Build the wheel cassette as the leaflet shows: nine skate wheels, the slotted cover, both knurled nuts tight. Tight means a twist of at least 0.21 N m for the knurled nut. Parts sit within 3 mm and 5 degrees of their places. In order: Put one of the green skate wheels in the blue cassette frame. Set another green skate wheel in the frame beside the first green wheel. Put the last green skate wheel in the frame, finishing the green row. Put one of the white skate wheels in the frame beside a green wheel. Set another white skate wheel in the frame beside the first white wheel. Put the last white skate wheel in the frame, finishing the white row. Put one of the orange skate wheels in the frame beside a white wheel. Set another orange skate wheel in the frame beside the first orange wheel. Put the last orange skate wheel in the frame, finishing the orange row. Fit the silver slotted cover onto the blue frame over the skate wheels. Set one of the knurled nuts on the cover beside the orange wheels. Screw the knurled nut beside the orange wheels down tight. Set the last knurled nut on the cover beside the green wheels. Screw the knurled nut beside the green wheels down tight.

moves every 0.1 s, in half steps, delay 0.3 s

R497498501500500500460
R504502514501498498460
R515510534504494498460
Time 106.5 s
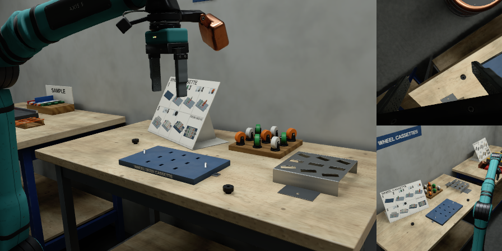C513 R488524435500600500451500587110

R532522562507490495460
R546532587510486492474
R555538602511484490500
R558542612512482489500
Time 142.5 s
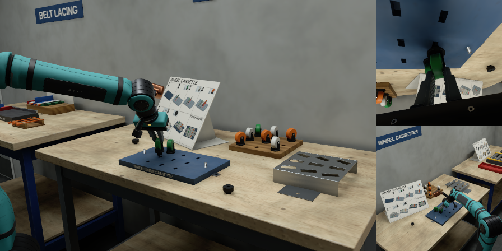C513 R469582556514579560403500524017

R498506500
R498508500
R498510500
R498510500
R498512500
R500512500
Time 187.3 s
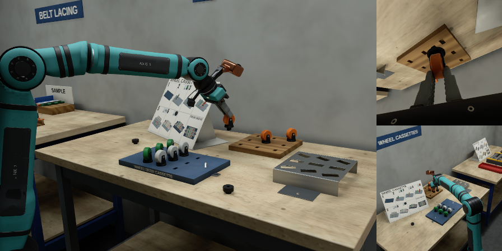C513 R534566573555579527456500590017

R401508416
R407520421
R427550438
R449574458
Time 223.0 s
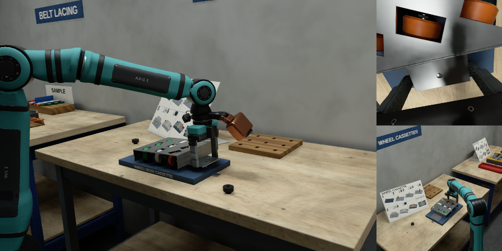C513 R510594524505600496562500579100

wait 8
R497496500
R494494499
R493496498500502500500
R493502498
R496508498502500503500
R497512500
R497512500504500505500
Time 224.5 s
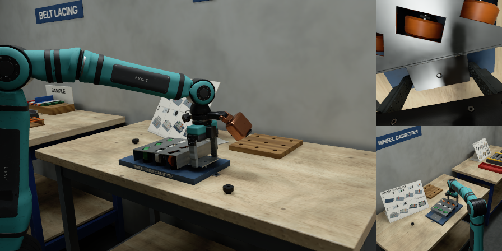C513 R509594523505600496562500578100

R497510500505500504500
R497510500
R498508501502500503500
hold
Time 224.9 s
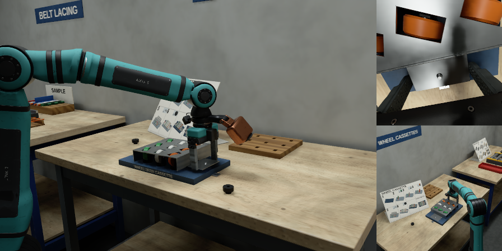C513 R509597523502600498562500578100

hold
hold
R497496500500500500510
hold
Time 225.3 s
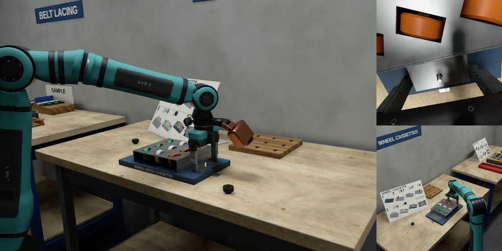C513 R509598523500600500562500578100

hold
hold
hold
hold
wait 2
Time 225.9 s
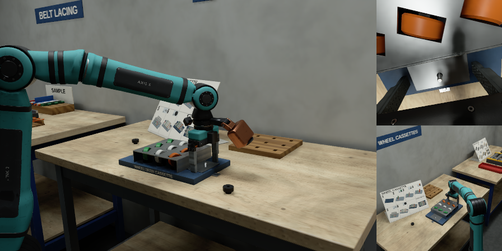C513 R509598523500600500562500578110

R498500501
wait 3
R497476500
R499450498500498497500
R501422492498492491500
R505412481495484484500
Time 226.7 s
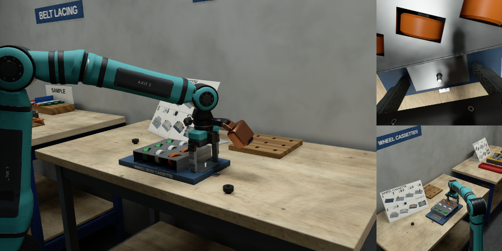C513 R509598523500600500562500578110

R510426454490476477500
R516448430489470474500
R519476410489468471500
R523494404488468470500
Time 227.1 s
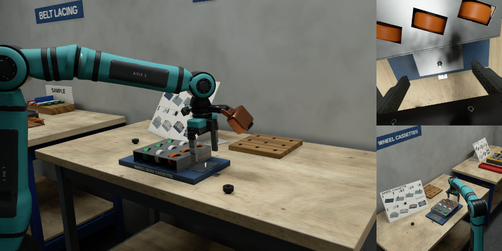C513 R510586522506600498558498582110

R523502400489468470500
R523506400487468471460
R524506402487468470460
R524510403487468470460
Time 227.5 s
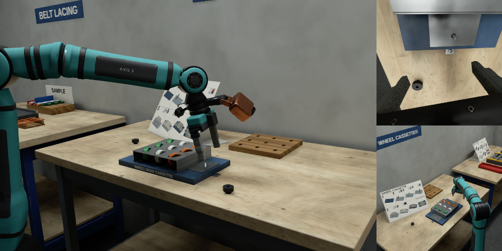C513 R514582507523597495541495591110

R526520413488470469461
R527532426490472471500
R526540452490476476500
R520540473493482482500
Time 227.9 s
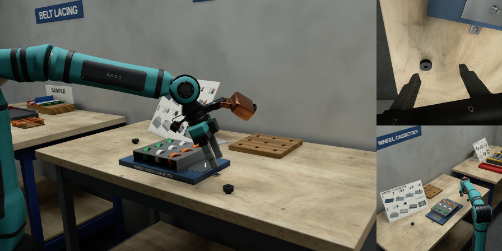C513 R518584490540591494521496598058

R511526491495488489500
hold
hold
hold
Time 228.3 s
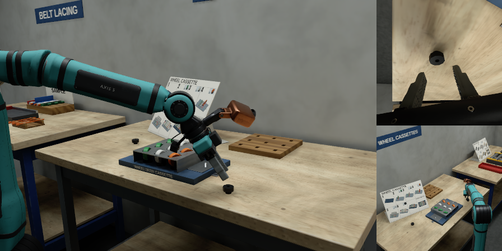C513 R523591482553585496508500600048

R502518500
R506538501500502498500
R510554500
R508550499
R502532498
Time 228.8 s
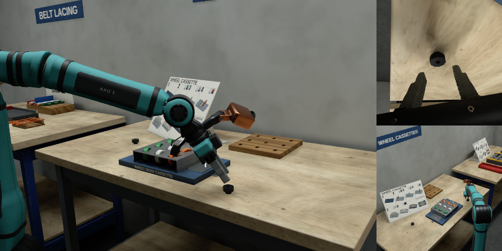C513 R523592482554584497506500600048

hold
R498500502
R498498502500500500460
R498498502500500500460
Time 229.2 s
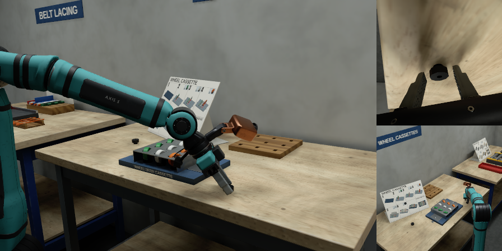C513 R525601481555584496507500600048

R498496500500500500460
R498496500500500500490
R498496500500500500490
R498498502500500500490
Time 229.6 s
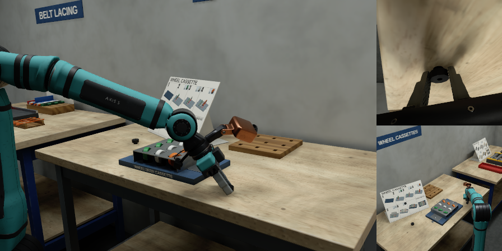C513 R525601482555584496507500600029

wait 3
R498496500
hold
hold
R498474500
R498450502500498500500
R494426511500486500500
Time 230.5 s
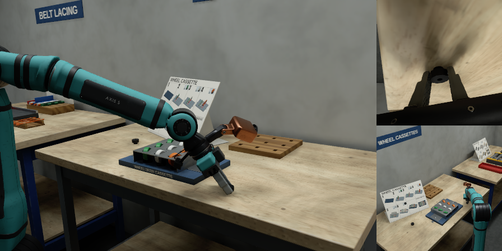C513 R525601482554584496507500600029

R490422525500470500500
R483432546500460500500
R478446565500454500500
R474462578503454499500
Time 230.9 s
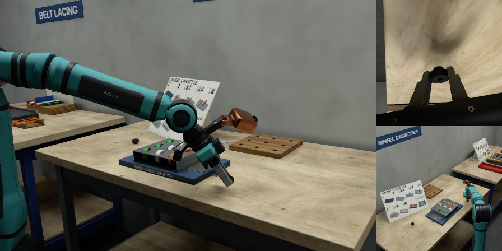C513 R525594482554584499503500600029

R472468585503454499500
R468474587503454499500
R468476587500454500500
R468478586502452501500
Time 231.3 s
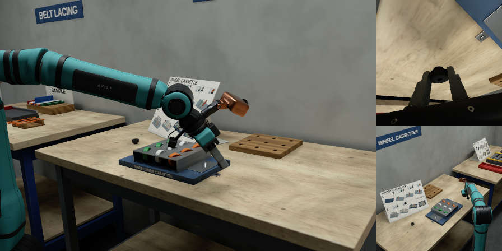C513 R521585493553584512477500597029

R467478588502452501500
R467486588502452501500
R468498583500454500500
R471522567503456500500
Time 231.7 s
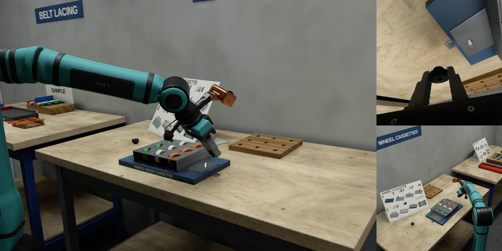C513 R516581508548584526451500587029

R477546550503458500500
R486558526503470501500
R494558513501482502500
R496538504
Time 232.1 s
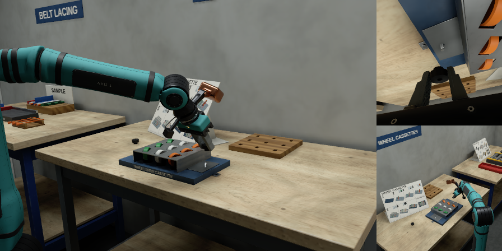C513 R511582521539584538429500571029

hold
hold
R497498499
hold
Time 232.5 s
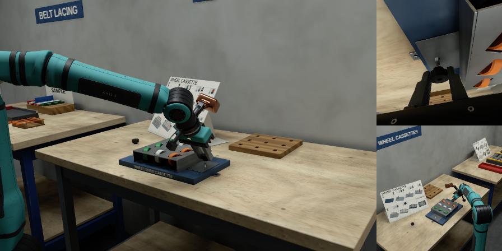C513 R510591524534584543422499562029

hold
R500500500
R500502500
R500506500
R497508499
R497510499
R497512499
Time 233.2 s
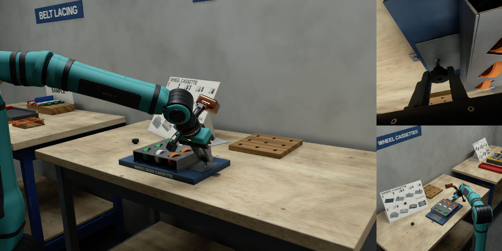C513 R510591523534584543422499563029

R498512501
R498508501
hold
hold
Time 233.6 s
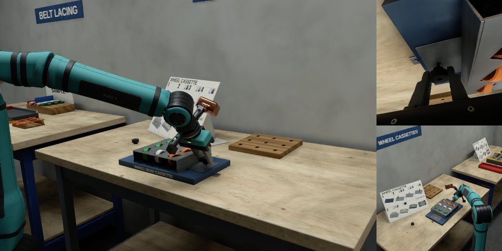C513 R510593523534584543422499563029

R500498500499500498510
R500498500499500498509
hold
hold
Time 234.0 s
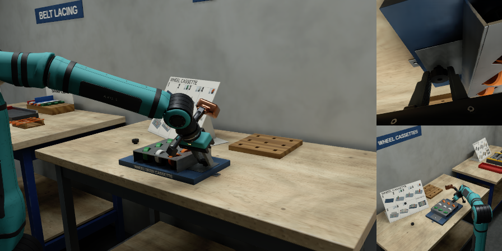C513 R510595523534584543422499563029

R496498500
R497498499494500505500
R497500499485500511500
R498500501476500520500
R496502502470500526500
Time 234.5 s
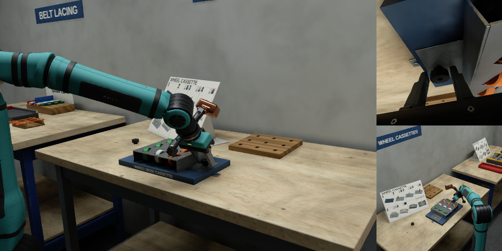C513 R510595523534584542422500563038

R495500498465500529500
R496500497463500529500
R498498497463500528500
R496498498465500526500
